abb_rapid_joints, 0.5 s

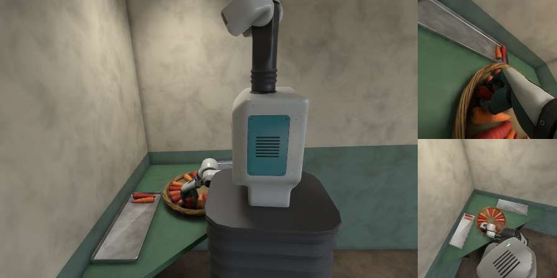R joints -30 14 123 -2 -58 23, 288 -296 55, 0 0 -100, 98 -20 0, 15, tips 15 27 124, 15 68 125, 7 45 62, -10 43 56, -22 41 51. Torso joints 453. Base. Camera 45 610 717, 14 -93 -34, -99 -13 -5
MoveAbsJ [-30.3,14.3,123.5,-1.5,-57.6,23.4], vmax, fine, tool0;
g_MoveTo 14.7;
Set_thumb [15.3,26.8,124.2];
Set_index [15.3,67.7,125.3];
Set_middle [6.8,45.3,62.5];
Set_ring [-9.8,43.1,56.1];
Set_little [-21.7,41.4,51.3];
Set_torso [453.0];
Set_base [0.0,0.0,0.0];

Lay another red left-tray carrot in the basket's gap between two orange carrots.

MoveAbsJ [-30.3,14.4,123.8,-1.5,-57.9,23.4], vmax, fine, tool0;
g_MoveTo 19.6;
Set_thumb [15.3,22.6,124.2];
Set_index [15.5,70.4,125.2];
Set_middle [6.8,44.3,66.0];
Set_ring [-9.8,42.6,58.1];
Set_little [-21.7,40.4,53.8];
Set_base [-0.1,-0.2,0.0];
